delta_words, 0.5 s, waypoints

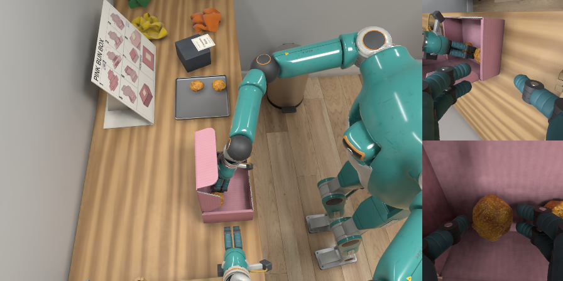R -41 1086 555, -31 94 11, 2 12 -99, 55, tips 0 -37 145, 12 35 146, -12 36 147. L 5 956 289, -4 70 71, 4 71 -70, 50, tips 0 34 146, 12 -33 147, -12 -33 147. Base. Camera 1115, -5 84 54, 100 5 0

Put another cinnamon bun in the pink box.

R right 14 up 32 away 3 open 3t500499500i500501500m500501500 L right 0 open 1t500500500i500499500m500500500 B500500500
